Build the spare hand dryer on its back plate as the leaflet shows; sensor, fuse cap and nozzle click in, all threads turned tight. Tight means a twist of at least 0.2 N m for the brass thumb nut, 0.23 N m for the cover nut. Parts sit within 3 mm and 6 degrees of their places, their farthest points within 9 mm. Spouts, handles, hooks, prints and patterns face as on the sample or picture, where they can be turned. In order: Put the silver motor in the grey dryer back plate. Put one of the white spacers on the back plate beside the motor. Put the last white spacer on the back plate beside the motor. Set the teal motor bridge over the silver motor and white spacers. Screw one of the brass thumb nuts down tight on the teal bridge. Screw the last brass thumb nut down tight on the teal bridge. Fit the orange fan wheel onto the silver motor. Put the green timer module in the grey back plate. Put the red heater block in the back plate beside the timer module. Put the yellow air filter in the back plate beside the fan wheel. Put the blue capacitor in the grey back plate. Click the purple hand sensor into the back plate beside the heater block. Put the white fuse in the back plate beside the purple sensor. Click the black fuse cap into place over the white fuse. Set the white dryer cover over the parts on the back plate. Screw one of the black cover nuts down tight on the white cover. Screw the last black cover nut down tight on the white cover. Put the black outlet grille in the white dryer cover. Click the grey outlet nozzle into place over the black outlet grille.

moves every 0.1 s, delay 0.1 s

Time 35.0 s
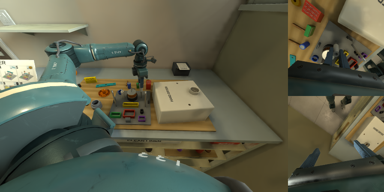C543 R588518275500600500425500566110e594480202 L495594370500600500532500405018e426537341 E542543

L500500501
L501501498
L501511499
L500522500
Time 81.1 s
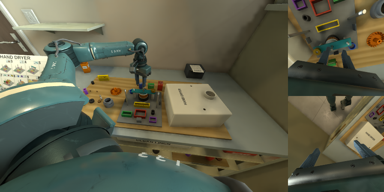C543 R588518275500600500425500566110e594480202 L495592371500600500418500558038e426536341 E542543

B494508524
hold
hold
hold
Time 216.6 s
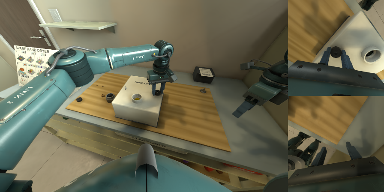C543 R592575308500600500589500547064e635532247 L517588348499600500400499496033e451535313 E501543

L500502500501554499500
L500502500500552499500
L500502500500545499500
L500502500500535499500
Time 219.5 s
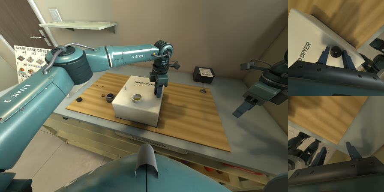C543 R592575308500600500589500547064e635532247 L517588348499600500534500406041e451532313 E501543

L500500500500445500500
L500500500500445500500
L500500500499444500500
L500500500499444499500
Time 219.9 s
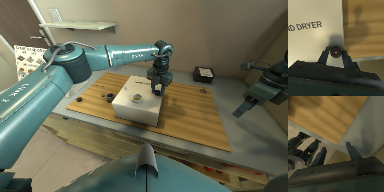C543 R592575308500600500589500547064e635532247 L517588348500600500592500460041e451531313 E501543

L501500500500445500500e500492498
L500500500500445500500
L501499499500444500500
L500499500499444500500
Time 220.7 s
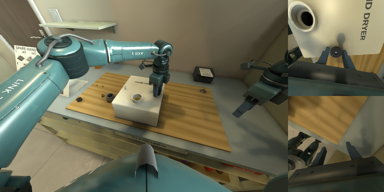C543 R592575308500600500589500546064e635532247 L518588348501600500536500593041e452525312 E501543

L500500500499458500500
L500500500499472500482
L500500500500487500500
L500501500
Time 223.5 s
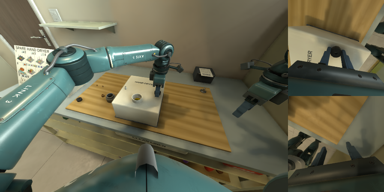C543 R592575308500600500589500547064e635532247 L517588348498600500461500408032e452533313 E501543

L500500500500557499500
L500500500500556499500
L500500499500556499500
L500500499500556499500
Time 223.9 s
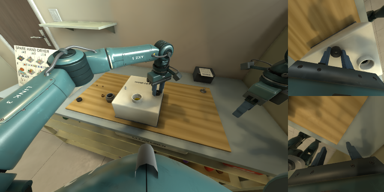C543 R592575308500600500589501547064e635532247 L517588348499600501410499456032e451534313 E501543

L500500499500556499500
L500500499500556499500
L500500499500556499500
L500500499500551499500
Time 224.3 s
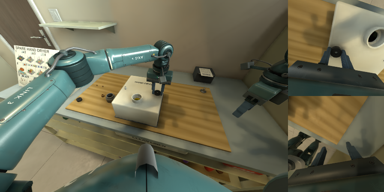C543 R592575308500600500589501547064e635532247 L517588348500600501407499535032e451535313 E501543

L500500499500543500500
L500500499500529500500
L499500500500513499500
hold
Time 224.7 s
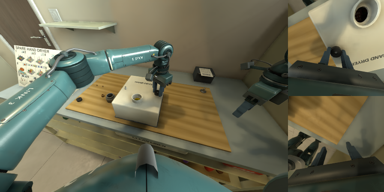C543 R592575308500600500589501547064e635532247 L518588348500600501438500579032e451536314 E501543

L499500500500500500500
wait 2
L499500500500500500510
L499500500500500500508
L500500500
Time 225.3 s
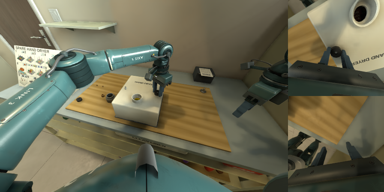C543 R592575308500600500589500547064e635532247 L517588348500600501439499579042e451536314 E501543

hold
L501500500500492500500
L500500500500480500500
L500500500500466500500
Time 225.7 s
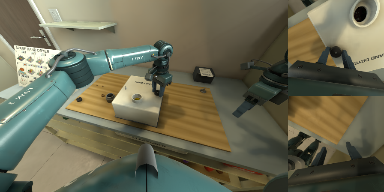C543 R592575308500600500589500547064e635532247 L517588348500600501432499574040e451536314 E501543

L500500500500454499500
L500500500499447499500
L499500500499444500500
L500500500499444500500e500494499
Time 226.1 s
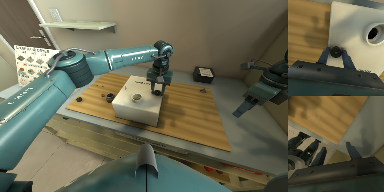C543 R592575308500600500589500547064e635532247 L517588348500600500401500515040e451535314 E501543

L501499500500444500500
L500499500500445500500
L500500500499444500500
L500500500499444500500
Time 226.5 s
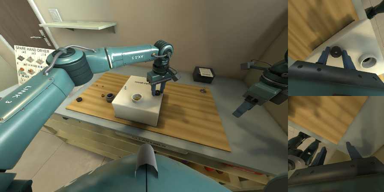C543 R592575308500600500589500547064e635532247 L517588348500600500421500439040e451533313 E501543

L500500499500445500500
L500500500500445500500
L500500500500444500500
L500500500499444500500
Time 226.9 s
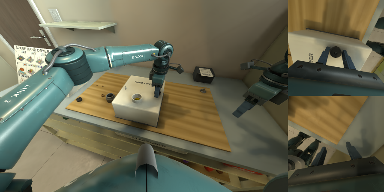C543 R592575308500600500589500547064e635532247 L517588348500600500480500402040e451532313 E501543

L500500499499445500500
L500500500500445500500
L500500500500444500500
L500500500500444500500
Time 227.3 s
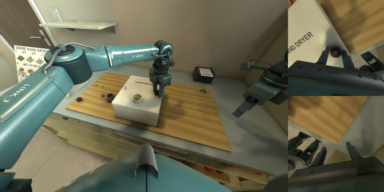C543 R592575308500600500589500547064e635532247 L517588348500600500565500424040e451531313 E501543

L500500500499445500500
L500499500499444500500
L500499500500444500500
L500500500500445500500
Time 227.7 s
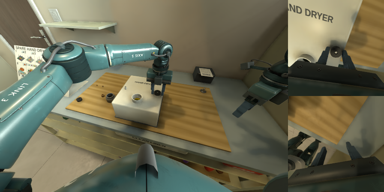C543 R592575308500600500589500547064e635532247 L517588348500600499599500486040e451530313 E501543

L500501500499445500500e501494499
L500500500499445500500
L501499500500444500500
L500500500500444500500
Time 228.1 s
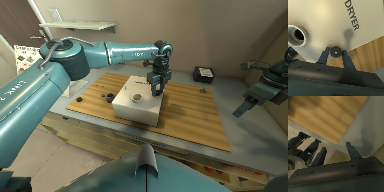C543 R592575308500600500589500547064e635532247 L517588348501600500579500562040e451528312 E501543

L500500500499444500500
L500500500499450500500
L500500500500458500500
L500500500500472500483
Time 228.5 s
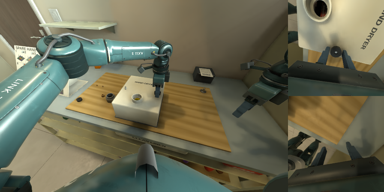C543 R592575308500600500589500547064e635532247 L517588348501600500504500600040e452525312 E501543

L500500500500487500500
L500501500
hold
L500501500500500500500
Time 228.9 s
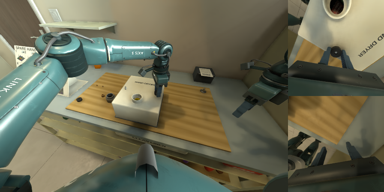C543 R592575308500600500589500547064e635532247 L517588348501600500486500599032e452525312 E501543

hold
L500501500500507500500
L500501500500520500500
L500501500500535500500
L500501500500547500500
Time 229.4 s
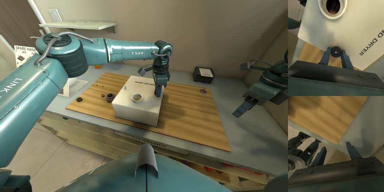C543 R592575308500600500589500547064e635532247 L517588348501600500499500600032e452525312 E501543

L500501500500554500500
L500501500501556500500
L500501500501556500500
L500501500501556500500
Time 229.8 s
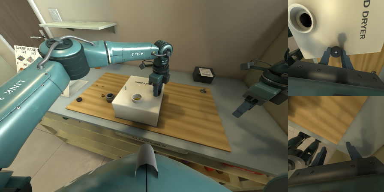C543 R592575308500600500589501547064e635532247 L517588348500600499573500568032e452528313 E501543

L500501500501556500500
L500501500501556500500
L500501500501556499500
L500501500501556499500
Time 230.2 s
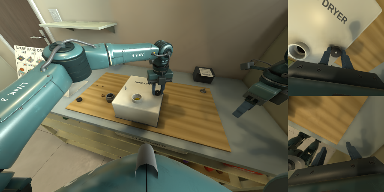C543 R592575308500600500589500547064e635532247 L517588348500600499600500504032e452530313 E501543

L500501500501556499500
L500501500501556499500
L500501500501556499500
L500501500501556499500
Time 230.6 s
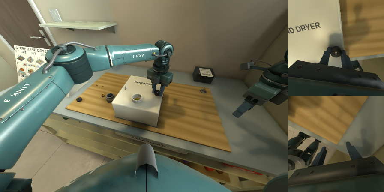C543 R592575308500600500589501547064e635532247 L517588348499600499564500424032e452532313 E501543

L500501500501556499500
L500501500501556499500
L500501500500555499500
L500501500500555498500
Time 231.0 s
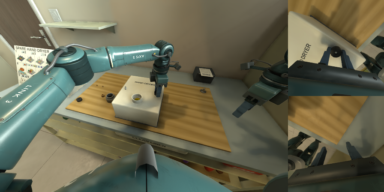C543 R592575308500600500589501547064e635532247 L517588348498600500499500400032e452533313 E501543

L500501500500556498500
L500501500500556499500
L500501500500556499500
L500501500500556499500
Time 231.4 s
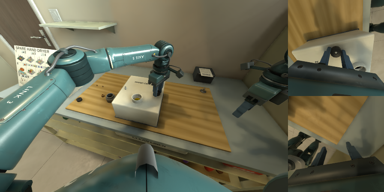C543 R592575308500600500589501547064e635532247 L517588348499600500427499432032e452534313 E501543

L500501500500555499500
L500501500500555499500
L500501500500556499500
L500501500500556499500
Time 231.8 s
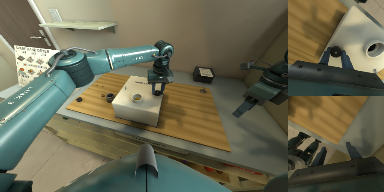C543 R592575308500600500589500547064e635532247 L517588348499600501401499516032e451535314 E501543

L500501500500550499500
L500501500500542499500
L500501500500529499500
L500501500500514499500
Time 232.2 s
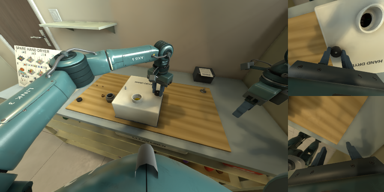C543 R592575308500600500589500547064e635532247 L517588348499600501433499574032e451536314 E501543

hold
hold
L500501500500499499510
L500501500500499499508
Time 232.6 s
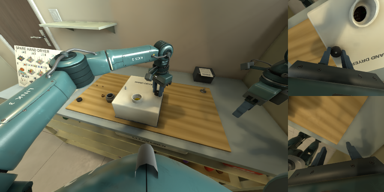C543 R592575308500600500589500547064e635532247 L517588348500600500439499579032e451536314 E501543

hold
hold
L500500500500498500500
L500500500500487500500
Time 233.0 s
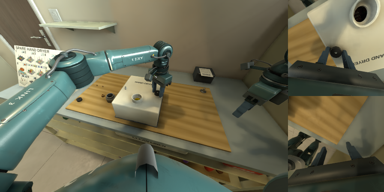C543 R592575308500600500589500547064e635532247 L517588348500600500438500578040e451536314 E501543

L500500500500474500500
L500499500500461500500
L500499500500453500500
L500499500499448500500
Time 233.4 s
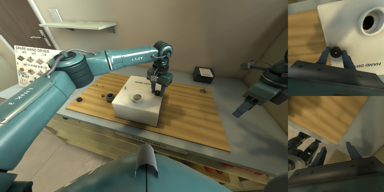C543 R592575308500600500589500547064e635532247 L517588348500600501415500553040e451536314 E501543

L500500500499448500500
L500500501500448500500e500494499
L500500500500447500500
L500499500500447500500
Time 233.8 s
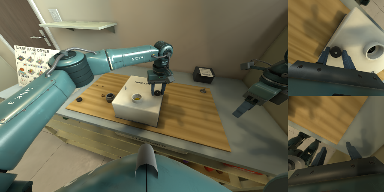C543 R592575308500600500589500547064e635532247 L517588348499600500402500481040e451535313 E501543

L500500500500448500500
L500500500500448500500
L500500499499447500500
L500499500499447500500
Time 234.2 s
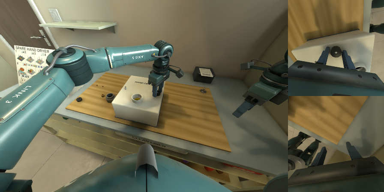C543 R592575308500600500589500547064e635532247 L517588348499600500443500418040e451533313 E501543

L500499500500448500500
L500500500500448500500
L500500500500449500500
L500500500500456500500
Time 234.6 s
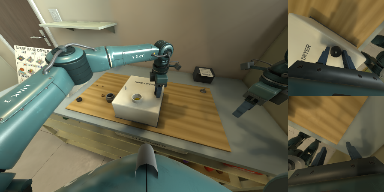C543 R592575308500600500589500547064e635532247 L517588348499600500516500401040e451532313 E501543

L500500500500466500483
L500500500500481500500
L500501500500493500500
hold
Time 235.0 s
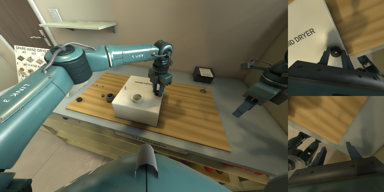C543 R592575308500600500589500547064e635532247 L517588348500600500561500421033e451532313 E501543

hold
hold
L500501500500502500500
L500501500500513500500
L500501500500526500500
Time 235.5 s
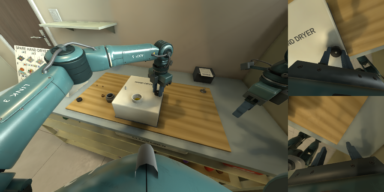C543 R592575308500600500589500547064e635532247 L517588348500600500556500417032e451532313 E501543

L500501500500539500500
L500501500500548500500
L500501500501553500500
L500501500501553500500
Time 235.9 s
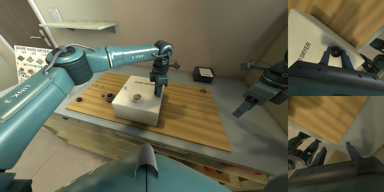C543 R592575308500600500589500547064e635532247 L517588348499600500495499400032e451533313 E501543

L500501500501553500500
L500501500501553499500
L500501500501554499500
L500501500501554499500
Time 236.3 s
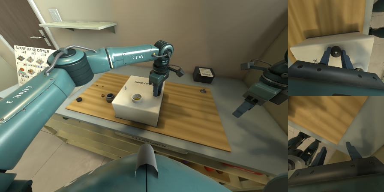C543 R592575308500600500589501547064e635532247 L517588348499600500427499432032e451534313 E501543

L500501500501554499500
L500501500501553499500
L500501500501547499500
L500501499500539500500
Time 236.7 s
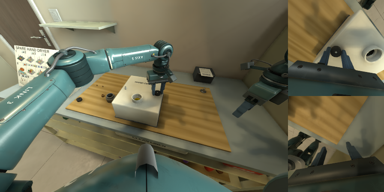C543 R592575308500600500589501547064e635532247 L517588348500600500401500487034e451535313 E501543

L500500499500524500500
L500500500
hold
hold
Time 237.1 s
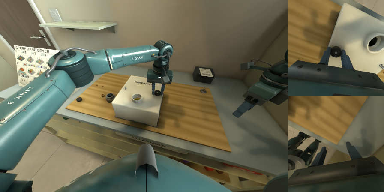C543 R592575308500600500589500547064e635532247 L517588348500600500401500513032e451535314 E501543

L500500500500502500510
hold
hold
hold
